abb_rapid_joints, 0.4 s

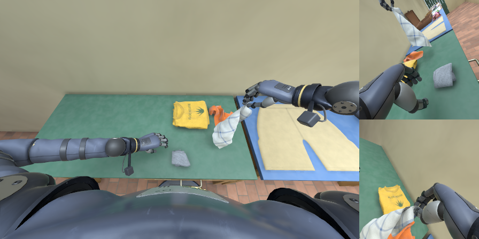R joints 38 94 -39 136 87 -33 6, 421 -242 1176, 21 19 -96, 73 62 29, 0, tips 16 42 123, 21 57 125, 4 57 124, -12 52 122, -28 54 109. L joints 44 67 -98 130 10 -18 37, 312 114 926, 12 -23 -97, -44 86 -26, 45, tips 15 -17 124, 21 -77 125, 4 -77 126, -13 -77 122, -28 -79 109. Torso joints 832. Base. Head 3 58. Camera 119 4 1528, 53 3 -85, 5 -100 0
T_ROB_R: MoveAbsJ [38.0,93.9,-39.4,136.4,86.6,-33.5,6.2], vmax, fine, tool0;
T_ROB_R: g_MoveTo 0.0;
T_ROB_R: Set_thumb [16.0,42.3,122.7];
T_ROB_R: Set_index [20.8,56.9,125.4];
T_ROB_R: Set_middle [3.9,56.5,124.2];
T_ROB_R: Set_ring [-12.4,52.3,121.8];
T_ROB_R: Set_little [-27.9,54.2,108.7];
T_ROB_L: MoveAbsJ [44.2,66.9,-97.7,129.6,9.8,-17.8,37.0], vmax, fine, tool0;
T_ROB_L: g_MoveTo 44.9;
T_ROB_L: Set_thumb [14.7,-16.9,124.3];
T_ROB_L: Set_index [20.8,-76.8,125.2];
T_ROB_L: Set_middle [3.8,-76.9,125.5];
T_ROB_L: Set_ring [-12.6,-77.2,121.9];
T_ROB_L: Set_little [-27.7,-79.1,109.4];
Set_torso [831.5];
Set_base [0.0,0.0,0.0];
Set_head [3.0,58.1];

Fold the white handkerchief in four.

T_ROB_R: MoveAbsJ [43.8,92.8,-33.1,132.9,105.1,-38.4,-6.9], vmax, fine, tool0;
T_ROB_R: Set_thumb [16.4,51.4,119.2];
T_ROB_R: Set_index [21.0,50.4,122.9];
T_ROB_R: Set_middle [4.1,54.8,123.4];
T_ROB_R: Set_ring [-12.4,52.2,121.8];
T_ROB_R: Set_little [-27.8,54.2,108.8];
T_ROB_L: MoveAbsJ [44.2,66.9,-97.7,129.6,9.9,-17.8,37.0], vmax, fine, tool0;
T_ROB_L: g_MoveTo 45.1;
T_ROB_L: Set_thumb [14.8,-16.7,124.3];
T_ROB_L: Set_index [20.8,-76.5,125.2];
T_ROB_L: Set_middle [3.8,-76.5,125.5];
T_ROB_L: Set_ring [-12.6,-76.9,121.9];
T_ROB_L: Set_little [-27.7,-79.3,109.4];
Set_head [2.8,58.1];
